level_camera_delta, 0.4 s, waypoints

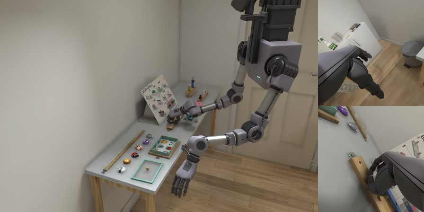R 82 1030 1848, -19 94 27, -98 -19 -3, 0, tips 15 36 108, 21 51 109, 5 44 68, -11 41 61, -27 38 55. L 96 931 1041, -2 100 0, 66 1 75, 96, tips 15 12 123, 26 -105 124, 5 -106 125, -16 -106 122, -40 -102 103. Base. Camera 1048, -1 43 90, 100 2 0

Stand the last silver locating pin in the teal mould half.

R500478500500500500501t501505498i500496498m500500496r500501496l500501497 B500500500
